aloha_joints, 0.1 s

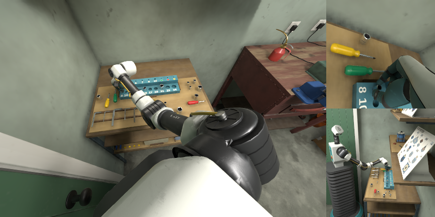R joints 43 4 60 19 -70 -29, 651 -220 62, 1 -2 -100, 90 44 0, 2, tips 16 35 124, 16 59 125, 7 44 67, -10 41 60, -21 40 54. Torso joints 447. Base. Head -43 55. Camera 46 -53 658, 42 -38 -82, -68 -74 0
[0.746, 0.063, 1.051, 0.330, -1.216, -0.513, 0.02, 0.016, 0.035, 0.124, 0.016, 0.059, 0.125, 0.007, 0.044, 0.067, -0.010, 0.041, 0.060, -0.021, 0.040, 0.054, 0.447, 0.000, 0.000, 0.000, -0.745, 0.966]

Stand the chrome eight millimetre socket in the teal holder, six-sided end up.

[0.753, 0.071, 1.024, 0.358, -1.203, -0.519, 0.00, 0.015, 0.040, 0.123, 0.017, 0.055, 0.124, 0.007, 0.044, 0.066, -0.010, 0.041, 0.060, -0.021, 0.041, 0.053, 0.447, 0.000, 0.000, 0.000, -0.744, 0.964]
